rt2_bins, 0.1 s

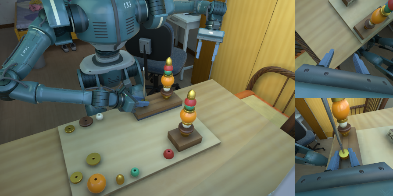R 338 28 849, -13 88 -46, 99 16 2, 29. L 306 357 969, 27 -32 -91, -77 -64 0, 60. Base. Camera 958 -255 1404, -71 34 -62, 44 90 0

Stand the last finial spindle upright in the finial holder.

0 128 128 127 128 128 128 213 128 128 128 128 128 128 116 128 128 128
